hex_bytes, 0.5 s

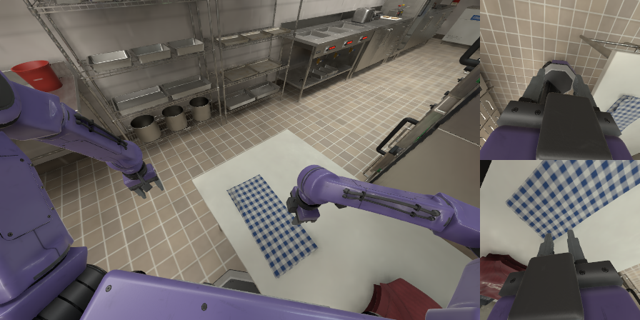R 187 538 204, 0 100 0, -5 0 100, 30. L -352 571 320, -1 100 -1, 84 1 54, 58. Base. Head 8 50. Camera 691, 0 77 64, 100 0 0

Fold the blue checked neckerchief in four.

7F27F8801800800800AEB8058147FC800800800630800800843800800
